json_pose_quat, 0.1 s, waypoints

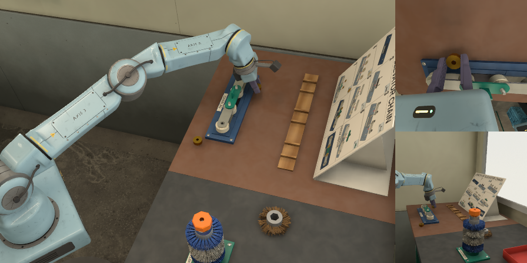R 828 33 50, 26 -20 -94, -60 -80 0, 27. Base. Camera 245 -832 1056, 26 61 -75, 87 -49 -10
{"arm": {"position": [0.828, 0.033, 0.050], "rotation": [0.054, 0.936, -0.311, 0.158], "gripper": 0.027}, "base": [0.000, 0.000, 0.000]}

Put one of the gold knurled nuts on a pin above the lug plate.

{"arm": {"position": [0.828, 0.033, 0.066], "rotation": [0.054, 0.938, -0.304, 0.156], "gripper": 0.000}}
